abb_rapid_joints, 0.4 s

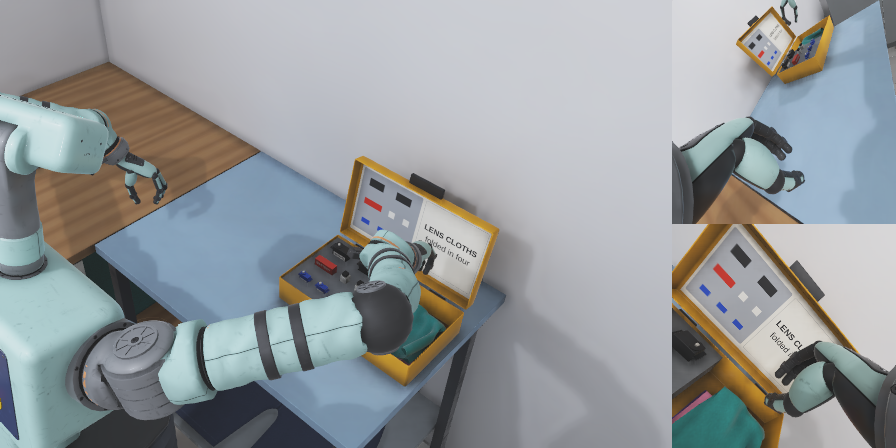R joints 104 68 -112 93 56 -39 93, 654 -277 952, 24 0 -97, 97 0 24, 22, tips 13 22 104, 18 57 105, 4 57 105. L joints 63 96 -71 114 115 -38 -3, 461 317 912, -5 -6 -100, -77 64 0, 26, tips 13 -20 105, 18 -59 105, 4 -59 105. Torso joints 226. Base. Camera -219 -754 1910, 60 47 -65, 65 -75 6
T_ROB_R: MoveAbsJ [104.0,67.7,-111.7,93.0,55.7,-38.8,93.0], vmax, fine, tool0;
T_ROB_R: g_MoveTo 22.3;
T_ROB_R: Set_thumb [13.1,21.8,104.4];
T_ROB_R: Set_index [18.0,56.7,105.3];
T_ROB_R: Set_middle [3.5,56.7,105.2];
T_ROB_L: MoveAbsJ [63.0,95.6,-70.5,113.6,115.4,-38.4,-3.5], vmax, fine, tool0;
T_ROB_L: g_MoveTo 26.4;
T_ROB_L: Set_thumb [13.0,-19.7,104.6];
T_ROB_L: Set_index [17.6,-58.8,105.5];
T_ROB_L: Set_middle [3.6,-58.6,105.4];
Set_torso [225.5];
Set_base [0.0,0.0,0.0];

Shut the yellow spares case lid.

T_ROB_R: MoveAbsJ [104.8,68.0,-111.7,92.7,57.3,-37.5,91.3], vmax, fine, tool0;
T_ROB_R: g_MoveTo 11.1;
T_ROB_R: Set_thumb [13.1,31.8,102.4];
T_ROB_R: Set_index [17.0,50.7,104.4];
T_ROB_R: Set_middle [3.5,53.7,104.1];
T_ROB_L: Set_thumb [13.1,-19.8,104.4];
T_ROB_L: Set_index [17.6,-58.6,105.4];
T_ROB_L: Set_middle [4.0,-59.2,105.4];
Set_base [0.0,0.1,0.0];
